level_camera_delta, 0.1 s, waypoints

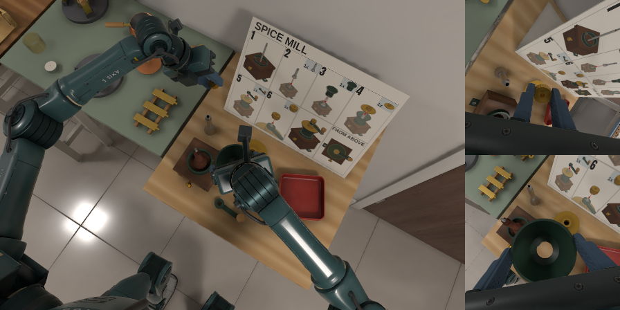R 4 707 218, -16 86 48, 95 0 31, 93. L -51 706 427, 50 86 4, 86 -50 -10, 25. Base. Camera 927, 0 95 32, 100 0 0

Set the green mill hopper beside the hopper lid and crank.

R521568489500500500491 L500500500500500500491 B500500500
